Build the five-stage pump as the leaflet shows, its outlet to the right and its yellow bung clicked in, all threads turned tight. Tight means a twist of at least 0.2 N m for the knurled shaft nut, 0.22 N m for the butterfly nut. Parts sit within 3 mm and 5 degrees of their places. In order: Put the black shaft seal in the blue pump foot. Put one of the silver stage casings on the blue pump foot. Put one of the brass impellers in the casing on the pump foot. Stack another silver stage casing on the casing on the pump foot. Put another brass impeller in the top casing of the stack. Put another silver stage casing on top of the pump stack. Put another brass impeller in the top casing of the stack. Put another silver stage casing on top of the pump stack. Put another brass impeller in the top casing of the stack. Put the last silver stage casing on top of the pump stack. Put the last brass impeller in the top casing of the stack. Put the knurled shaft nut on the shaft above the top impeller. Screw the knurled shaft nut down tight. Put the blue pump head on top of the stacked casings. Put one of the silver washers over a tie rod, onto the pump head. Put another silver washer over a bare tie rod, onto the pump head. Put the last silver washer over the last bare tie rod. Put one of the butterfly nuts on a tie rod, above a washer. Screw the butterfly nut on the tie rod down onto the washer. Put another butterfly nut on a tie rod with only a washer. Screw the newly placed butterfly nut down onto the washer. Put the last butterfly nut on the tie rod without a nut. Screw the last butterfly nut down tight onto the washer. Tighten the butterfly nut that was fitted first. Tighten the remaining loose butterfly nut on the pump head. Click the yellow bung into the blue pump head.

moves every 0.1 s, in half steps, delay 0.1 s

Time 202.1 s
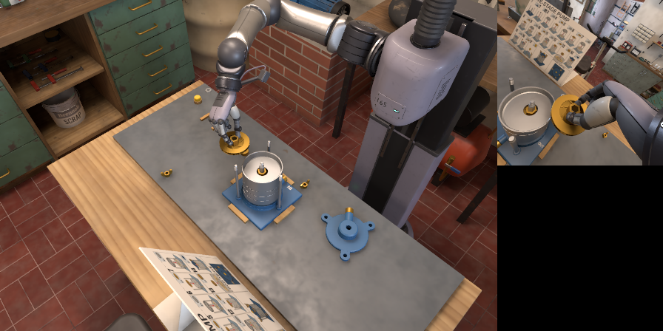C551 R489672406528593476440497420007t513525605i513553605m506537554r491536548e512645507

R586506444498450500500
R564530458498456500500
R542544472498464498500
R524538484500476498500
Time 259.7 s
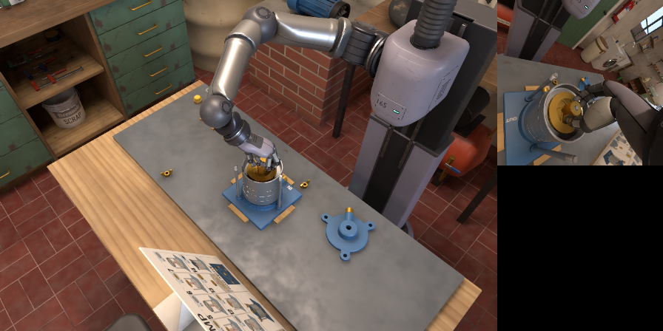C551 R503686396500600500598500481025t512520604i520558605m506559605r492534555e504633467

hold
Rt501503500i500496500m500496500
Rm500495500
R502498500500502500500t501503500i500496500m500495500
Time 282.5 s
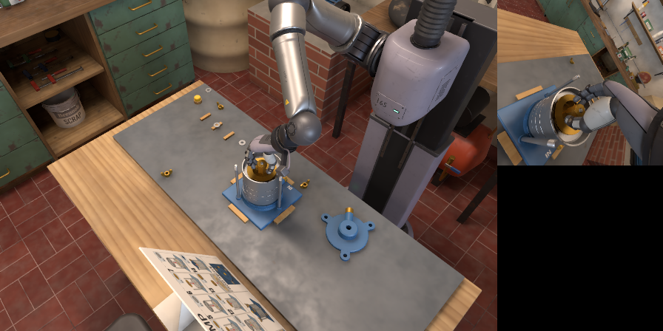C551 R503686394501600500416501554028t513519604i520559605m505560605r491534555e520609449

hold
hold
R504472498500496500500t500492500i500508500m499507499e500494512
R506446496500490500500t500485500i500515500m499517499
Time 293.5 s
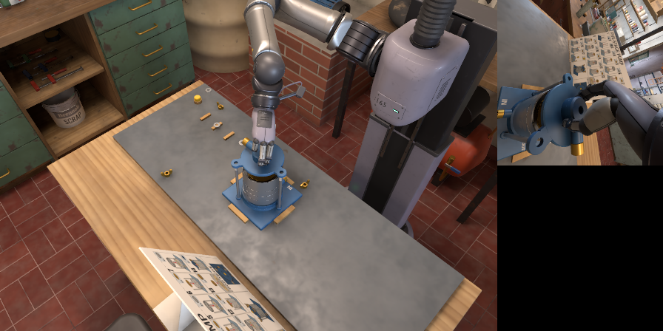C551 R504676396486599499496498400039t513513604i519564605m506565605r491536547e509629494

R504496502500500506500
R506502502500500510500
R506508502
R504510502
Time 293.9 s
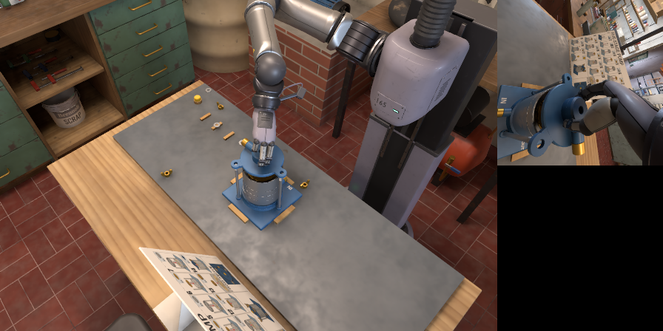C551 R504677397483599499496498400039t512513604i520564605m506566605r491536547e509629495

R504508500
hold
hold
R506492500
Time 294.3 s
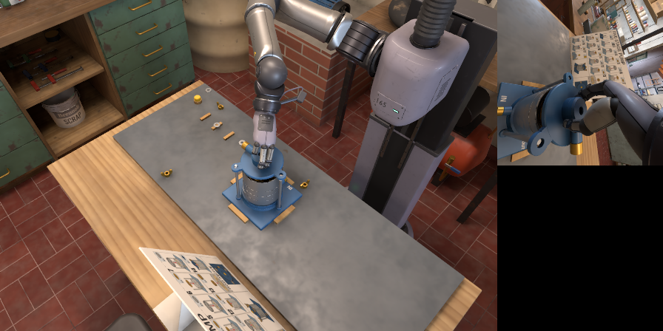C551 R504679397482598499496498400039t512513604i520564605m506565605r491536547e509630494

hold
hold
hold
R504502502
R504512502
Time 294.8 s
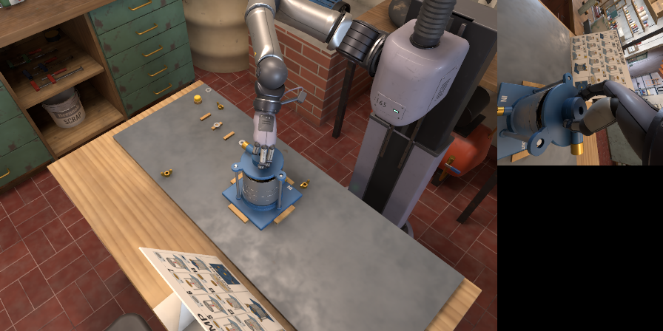C551 R504679397482598499496498400039t512513604i520564605m506565605r491536547e509630494

R504518502
R504518500
hold
Rt504538487
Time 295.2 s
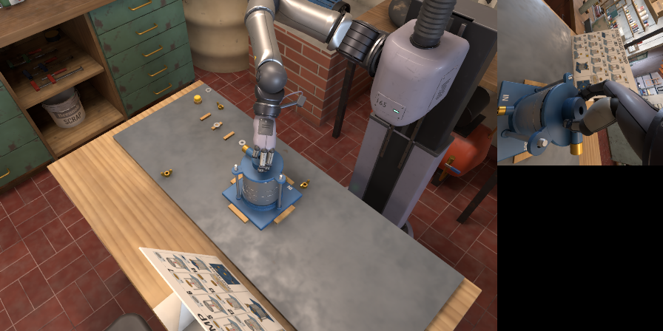C551 R504683397482598499496498400039t512513604i520564605m506565605r491536547e509630494

R504496500
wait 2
R504500500t502530492i498485497m499485495
Rt500511499i499495500m500495499
Rt500499500i500501500m500501500
Rt500498500i500502500m500502500
Rt500497500i500503500m500503500
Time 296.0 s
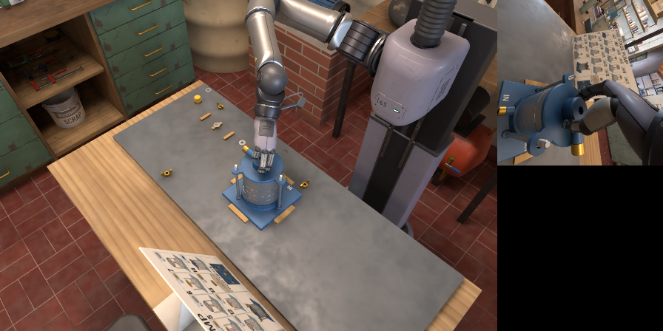C551 R504683397482598499496498400042t512511605i519565606m506566606r491536547e508631494

R502500500t500497500i500504500m500504500
Rt500493500i500509500m500508500r500499504
Rt500495500i500506500m499505500
Rt500498500i500502500m499501500r500499504
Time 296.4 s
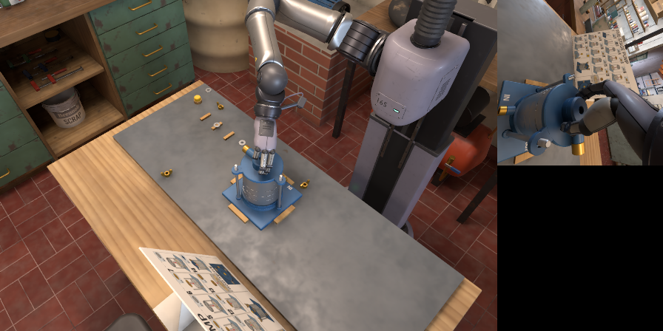C551 R504683397482598499496498400054t512506605i520572606m506573606r491536549e508631494

Rr500499504
Rt500501500r500499504
Rt500501500
Rr500499502
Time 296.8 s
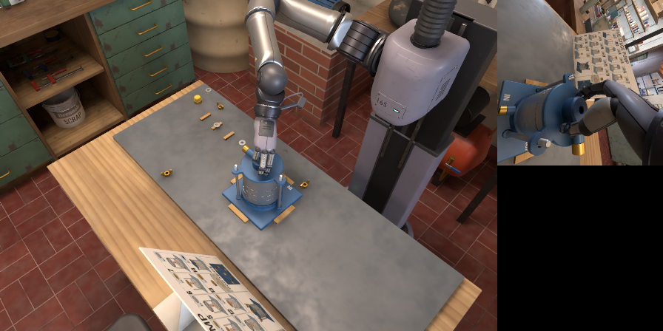C551 R504683397482598499496498400055t512505605i520573606m505573606r491534554e508631494

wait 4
R500500498
hold
hold
hold
R502486500
R502472500e502500504
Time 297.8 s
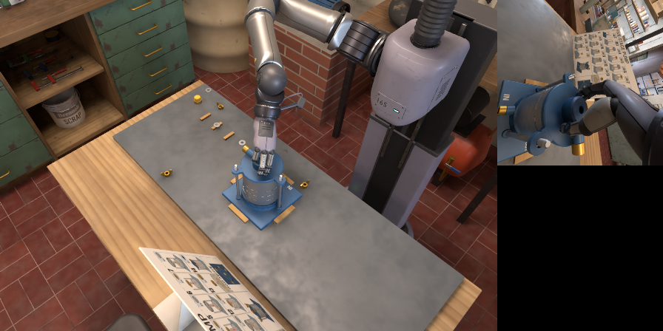C551 R504683397482598499496498400055t512505605i520573606m505573606r491533555e508631494

R502462500
R502462500
R502472498
R502484498
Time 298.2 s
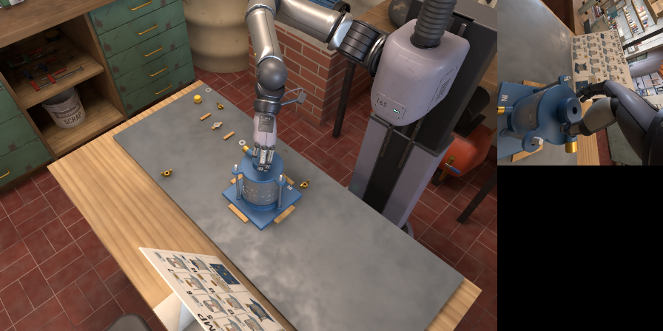C551 R504679397482598499496498400055t512505605i520573606m505573606r491533555e509630495

R502492498
hold
hold
hold
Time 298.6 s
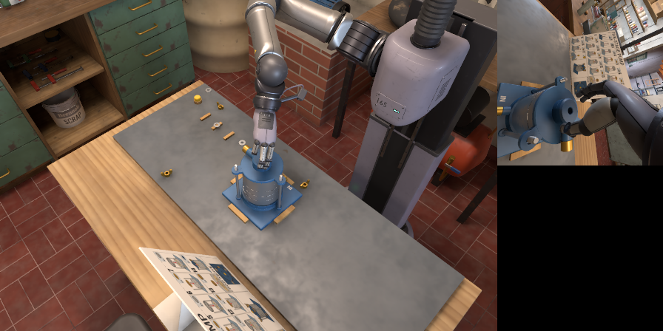C551 R504677397482598499496498400055t512505605i520573606m505573606r491533555e509630495

hold
Rt500499500i499503500m500496499
Rt500494500i497508500m499484491
Rt500488499i495513499m499468475
Rt500486499i494513498m500470462
Rm501482468
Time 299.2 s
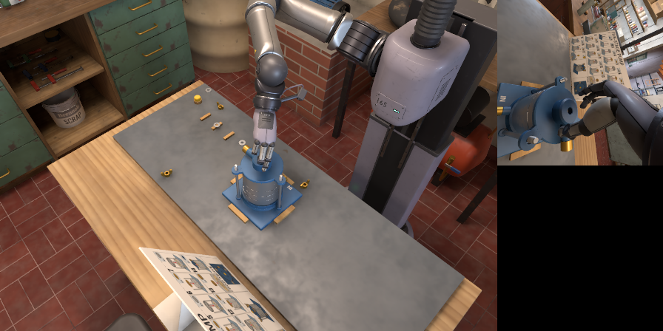C551 R504677397482598499496498400056t512495604i515586605m504542581r491533555e509630495

Rt501495499
Rm500499493
hold
R502496500t500507501i500496501m500500499
R500476506t500511498i500490499
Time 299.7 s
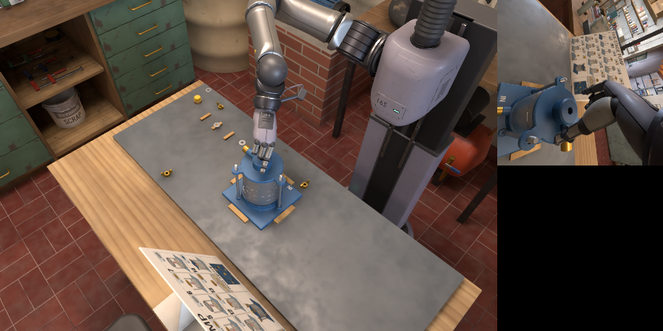C551 R504677397482598499496498400060t513490603i513589604m505536563r491533555e509630495

R494458520500500498500t500514493i500489496
R480456550500502496500t500512487i500486487
R466468584500504494500t500510488i500489488
R456492610502504494500t500510493i501490492
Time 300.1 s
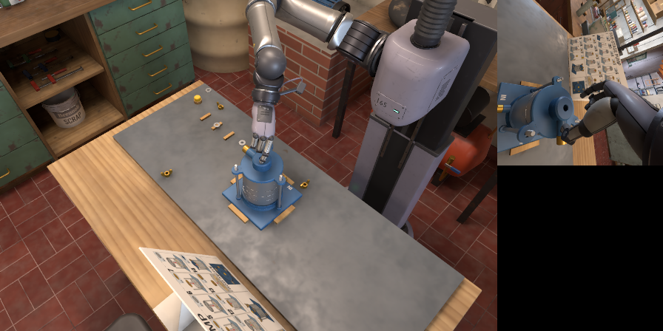C551 R502672401483599499496498400034t513507595i513572597m505536563r491533555e511632501

R452514622502504494500t500505499i500500499
R452532624502502494500t500507498i501493498m500500499r500500499
R452542624500502494500t500502499i500496499m500501500r501500500
R452550624500502494500t500504498i501494498m500500499
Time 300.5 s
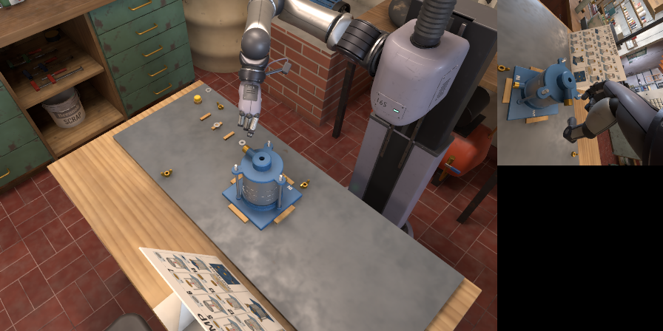C551 R496673418486599499494498400025t513514591i513566592m505537562r491533555e516642513

R452554624502502494500t501512497i502488496m500500498r500501498
R452556622502504494500t500500501i500499500m500499500r499500500
R452556622t501505499i501494499m500500499r500500499
R450556622502504496500t500495501i499506502m500500502r500500502
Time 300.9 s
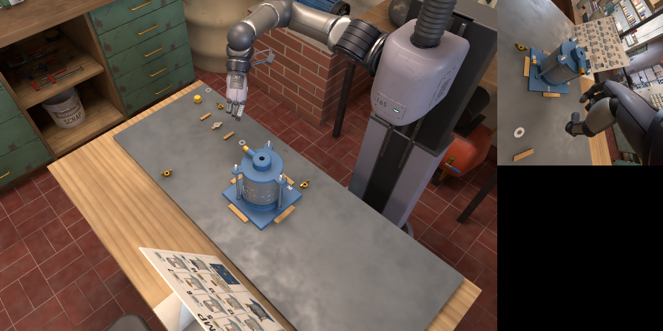C551 R488681437489599499493498400011t514522589i515556589m505537561r492534554e525658523

R450556622502502496500i499504502m500500501r500500501
R450556622502502494500
R452556622502502494500
R452556622502504494500i500501500
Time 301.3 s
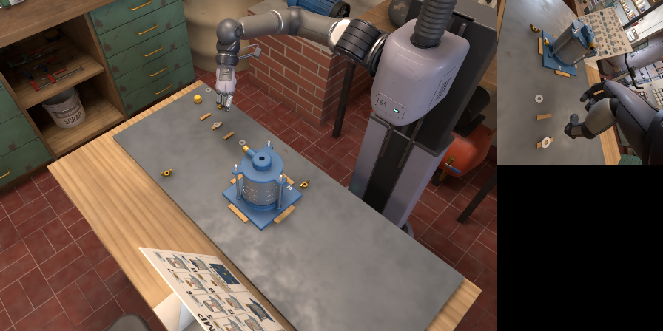C551 R480690457492600499491499400018t514518590i514561592m505536562r491534555e534668528

R452556622
R450554622500504496500
R450554622502502496500
R450556622502502496500
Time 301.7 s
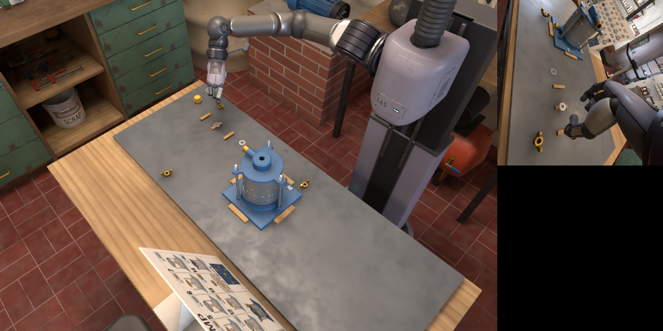C551 R472699476495600499490499401019t514518590i514562592m505536562r491534555e539672530

R452556622502502496500
R452554620502504496500
R454552616502504496500
R458544600502502496500
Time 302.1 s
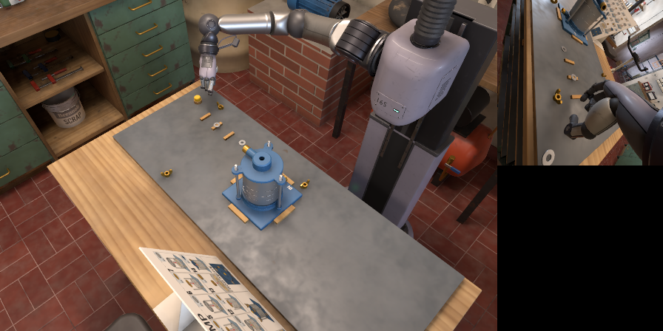C551 R464708496497600500488499401019t514518590i514562592m505536562r491534555e538671530

R466536580
R480522552502502498500
hold
R498502510
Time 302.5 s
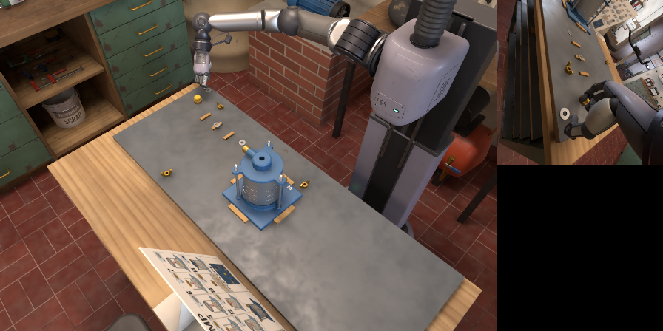C551 R458715510500600500488500401019t514518590i514562592m505536562r491534555e532667527

hold
hold
hold
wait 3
R504516494e502510498
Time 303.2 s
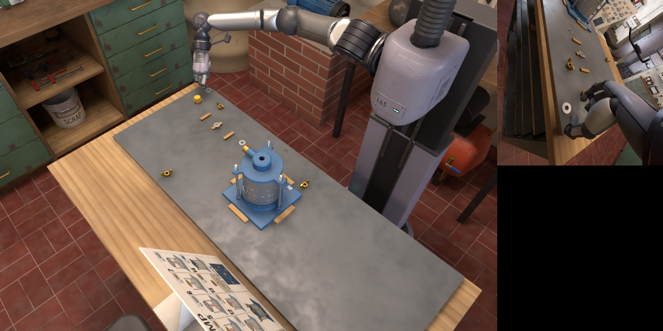C551 R458715512500600500487500401019t514518590i514562592m505536562r491534555e531666527

R506534490e502518496
R508544490
R506542492
R504528494
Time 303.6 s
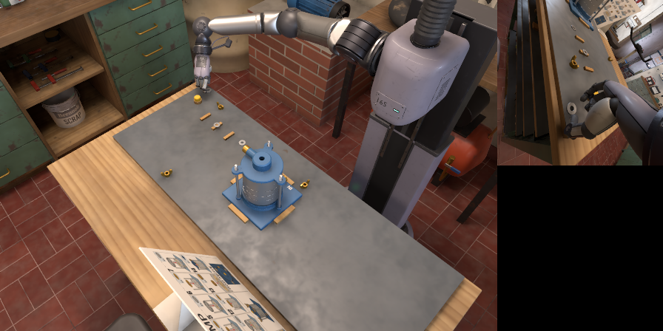C551 R459721510500600500487500401019t514518590i514562592m505536562r491534555e532669526

hold
hold
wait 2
Rt501504501i501495501
hold
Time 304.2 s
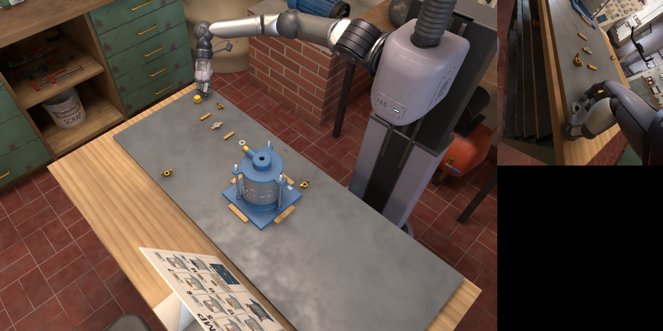C551 R459722510500600500487500401019t514518590i514561591m505536562r491534555e532669526

hold
Rt500503500i500495500
Ri500495500
Ri500495500
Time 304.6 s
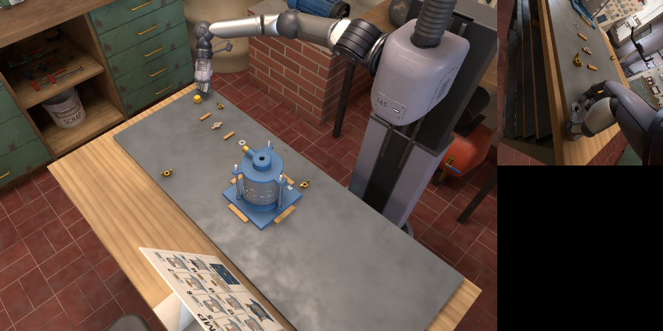C551 R459722510500600500487500401012t514522591i515556591m505536562r491534555e532669526

Rt500503500i500495501
Rt500503500i500500501
Rt500501499i500499499
Rt501503498i501497498m500500498r500500498
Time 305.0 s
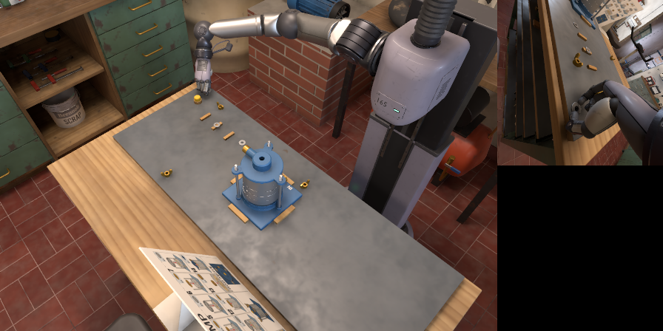C551 R459722510500600500487500401008t514523591i515552592m505536562r491534555e532669526

Rm500500497
Rt501504499i501495499r500500497
Rt500504499m500500497
Rm500500497r500500498
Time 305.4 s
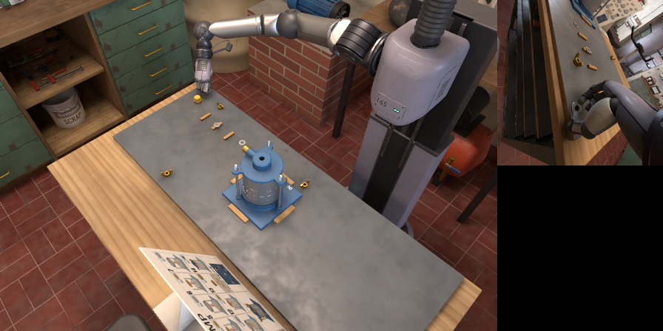C551 R459722510500600500487500401008t515524591i515552591m505536560r491534553e532669526

Rt500504498r500500498
Rm500500497r500500498
hold
Rr500501498
hold
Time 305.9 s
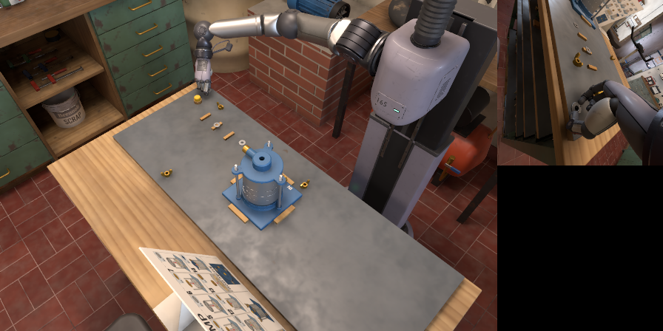C551 R459722510500600500487500401008t514524591i515552592m505536555r491534550e532669526

R502500498m500501499
R502498498
R502496498
R502494498
R502492498
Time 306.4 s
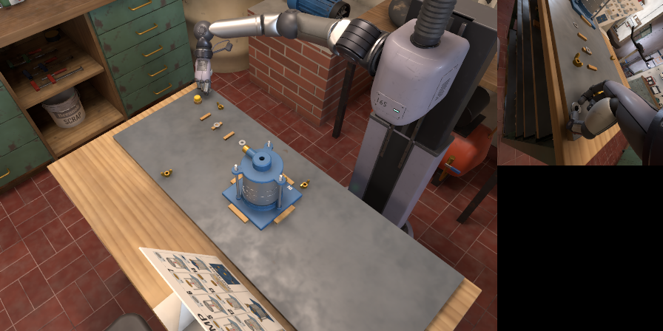C551 R459722510500600500487500401008t514524591i515552592m505537554r491535549e532669526

R502488498
R502480498
R502468496
R504454494
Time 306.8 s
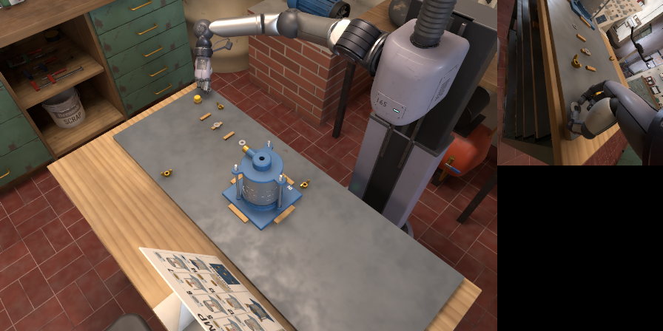C551 R459720510500600500487500401008t514524591i515552592m505537554r491535549e532669526

R510436480
R520416456
R534408428
R544412404
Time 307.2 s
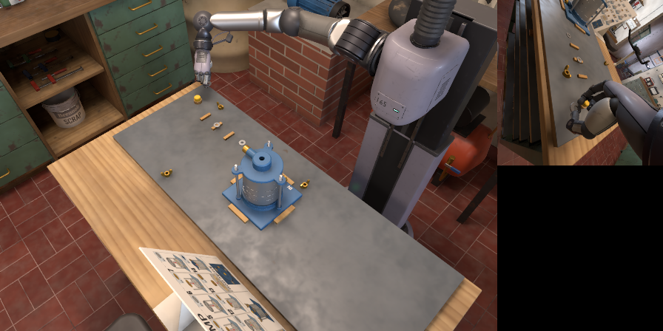C551 R461708505500600500487500401008t514524591i515552592m505537554r491535549e535668529

R552424388e524516510
R556436378
R560446370
R560454366
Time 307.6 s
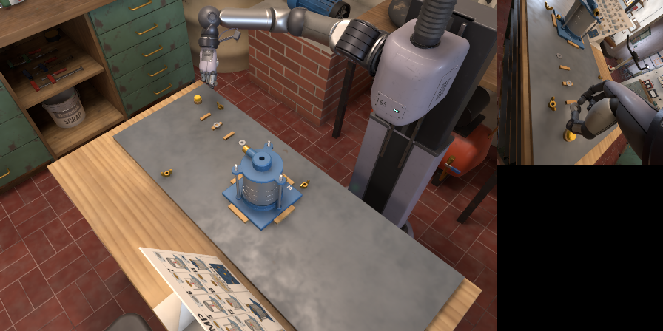C551 R468699489499600501487501401008t514524591i515552592m505537554r491535549e538670530

R562460364498498500500
R562464364
R562466364
R562466364
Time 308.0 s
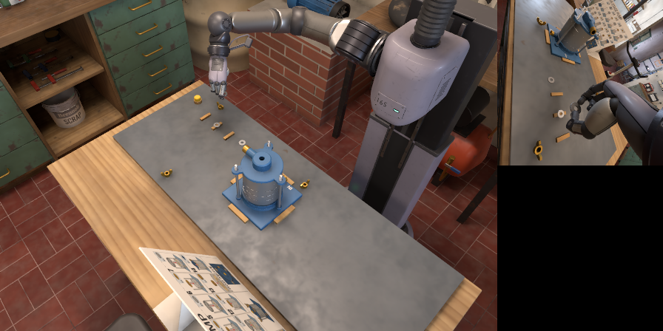C551 R477692468499600501487501401008t514524591i515552592m505537554r491535549e538669530

R562466364
R562466364
R562466364
R562466364
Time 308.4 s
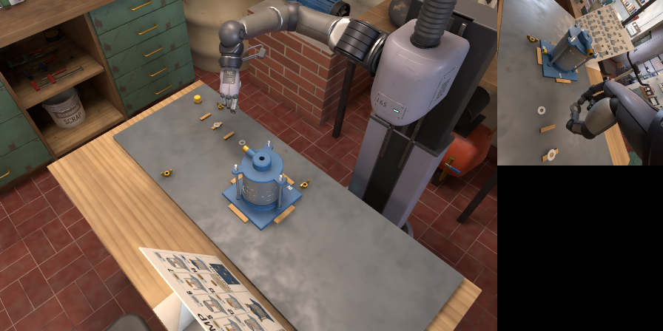C551 R487687447499600501487501401008t514524591i515552592m505537554r491535549e531663528

R562466364
R562468364
R562468362
R562468362
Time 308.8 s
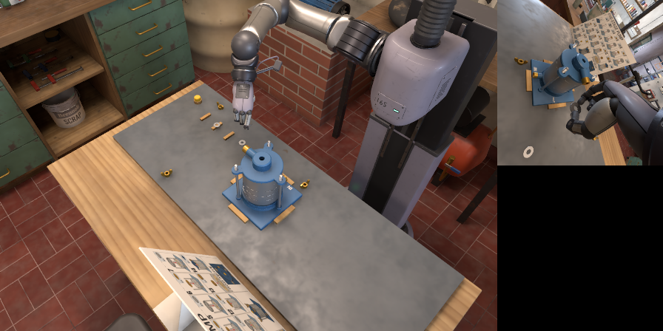C551 R496682426499600501487501401008t514524591i515552592m505537554r491535549e521652520

R564470362
R564474362
R562482362t501503499i501495497r500501499
R562492362
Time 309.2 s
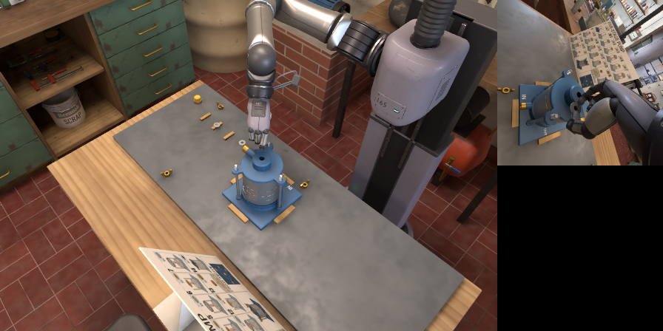C551 R507677402500600501487501401008t515524591i515552592m505537554r491535549e510633499

R554508378
R542526406
R528534440
hold
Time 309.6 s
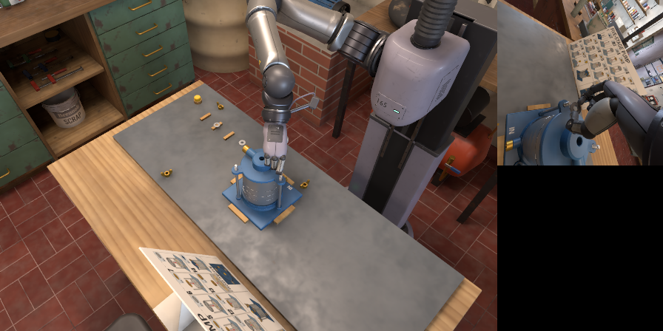C551 R514680386500600501487501401008t515523591i516552591m505537554r491536548e508625482

hold
hold
R502500498
hold
hold
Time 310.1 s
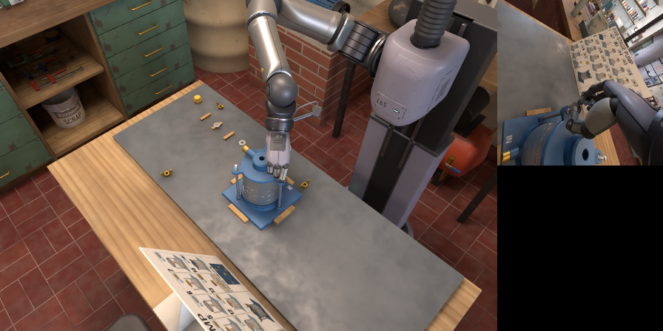C551 R514681384500600500487500401008t515523591i516552591m505537554r491536548e507625480

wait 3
R500500498504500492500
R498502498508500484500
R498506498510500478500
R498510498508500480500
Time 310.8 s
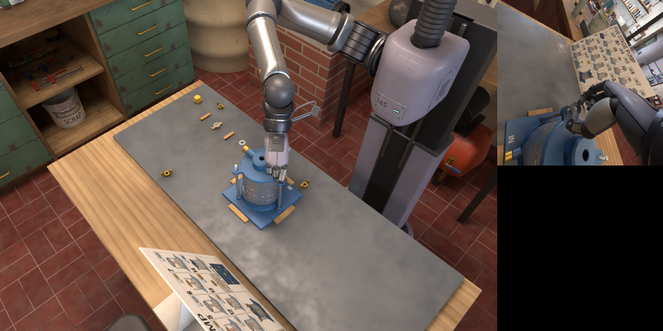C551 R514682384506600503487504401008t515523591i516552591m505537554r491536548e507625479

R500512498
R500514500
R502512500502500498500
hold
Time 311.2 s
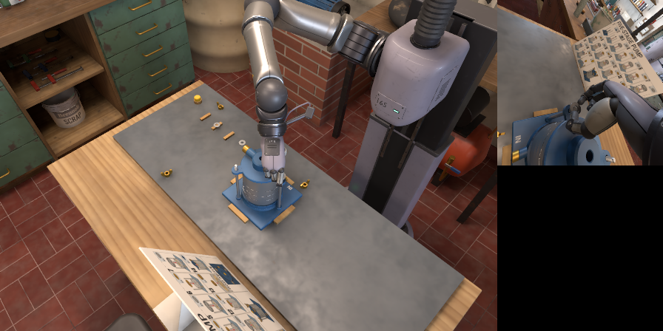C551 R514684384511599505488506401008t515523591i516552591m505537554r491536548e506627478

hold
hold
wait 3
R502504500
R502508500
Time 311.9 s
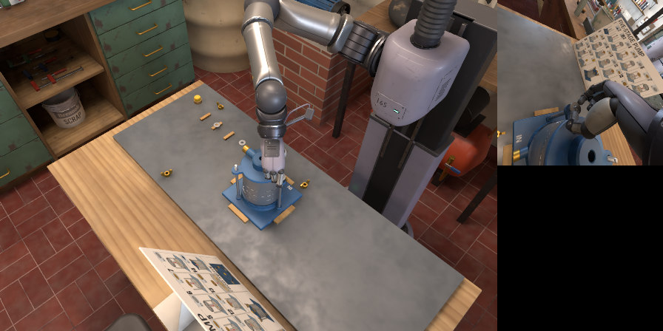C551 R514684384512599506488507401008t515523591i516552591m505537554r491536548e506627478

R502514500
R502514498
hold
R502506498
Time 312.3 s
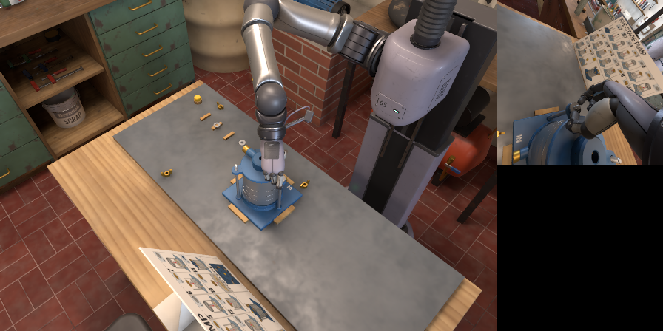C551 R514686384512599506488507401008t515523591i516552591m505537554r491536548e506627478

R502502500
hold
hold
hold
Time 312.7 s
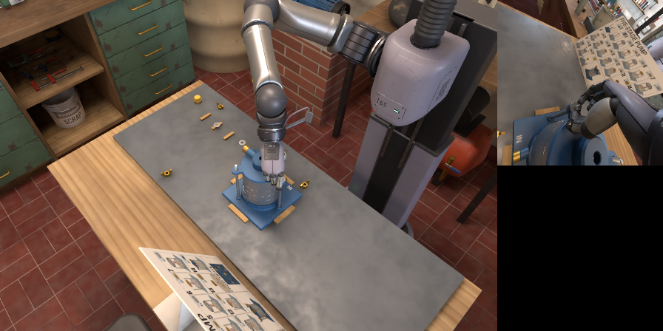C551 R514687384512599506488507401008t515523591i516552591m505537554r491536548e506628478

Rt500503499i500497499
Rt500501500i500499500
Rt500499500i500501500
Rt500498500i500502500
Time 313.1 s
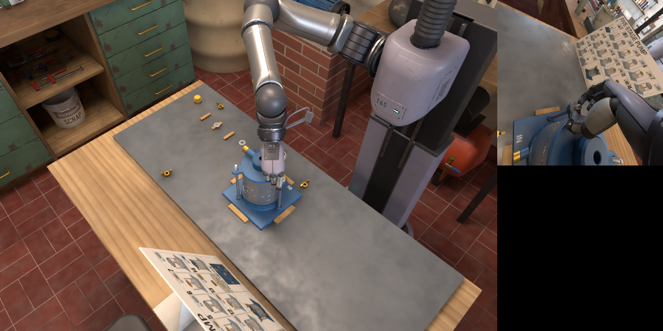C551 R514687384512599506488507401009t515523592i515552591m505537554r491536548e506628478

Rt500496500i500504500
Rt499495500i499508500m500499503r500499503
Rt499496499m500500505r500498505
Rt499498499i499505500m500500505r500498505
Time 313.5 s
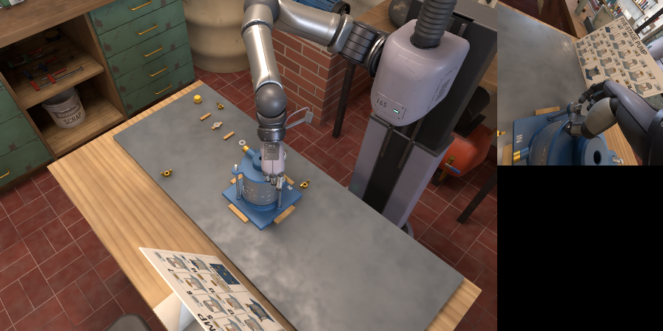C551 R514687384512599506488507401017t514518591i515559591m505537557r491535550e506628478

Ri499502500m500500505r500499504
Rr500500503
hold
Rm500500501
Rm500500501
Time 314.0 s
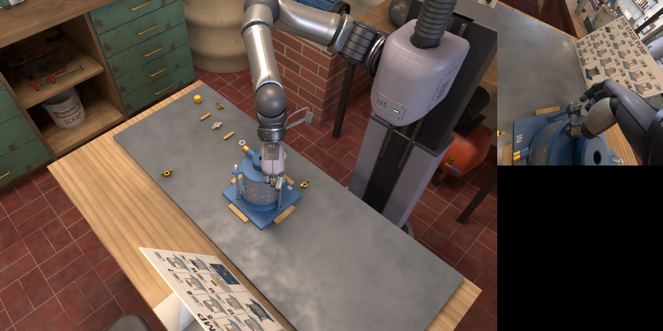C551 R514687384512599506488507401018t514518590i514561591m505537562r491534555e506628478

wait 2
R502478498t500499500i500501500
R502458502
R494444518e504498528
R486442542498498502500e506506552
